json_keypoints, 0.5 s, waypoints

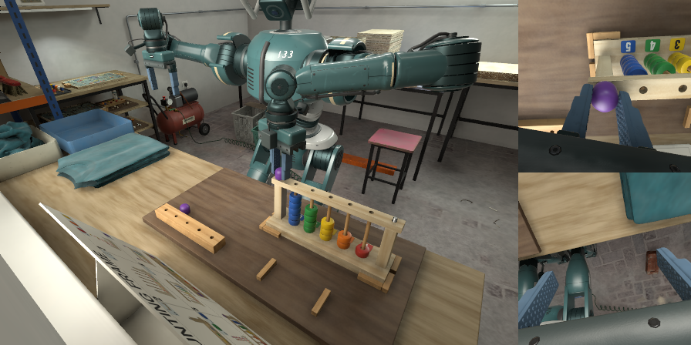R 286 -321 281, 0 0 -100, 0 -100 0, 110. L 371 216 180, 0 0 -100, 27 96 0, 27. Base. Camera 848 534 530, -66 -53 -52, -61 79 -3
{"right": {"points": [286.2, -320.9, 401.4, 286.0, -255.9, 281.4, 286.0, -385.9, 281.4]}, "left": {"points": [370.6, 216.3, 300.1, 376.9, 239.1, 180.2, 364.4, 193.8, 180.1]}, "base": [0.0, 0.0, 0.000]}

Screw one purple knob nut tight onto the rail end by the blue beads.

{"right": {"points": [286.2, -320.8, 401.8, 286.1, -255.8, 281.8, 286.0, -385.8, 281.8]}, "left": {"points": [370.7, 217.6, 300.5, 392.5, 221.0, 180.5, 348.9, 214.0, 180.5]}}
